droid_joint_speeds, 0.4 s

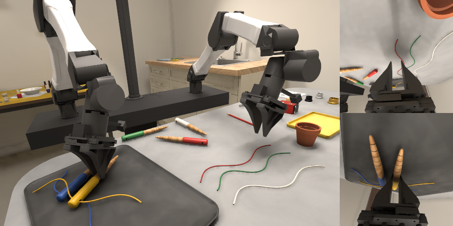R joints 15 28 108 27 114 53, 463 -235 22, 37 -33 -87, 67 74 1, 15. L joints 6 54 53 67 64 -79, 552 209 55, 3 -45 -89, 100 7 0, 24. Camera 899 -231 312, -86 38 -34, 43 90 -6

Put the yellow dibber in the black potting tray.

[0.00, 0.00, 0.00, -0.01, -0.01, -0.01, 0.60, 0.00, 0.00, 0.00, 0.00, 0.00, 0.00, 0.68]
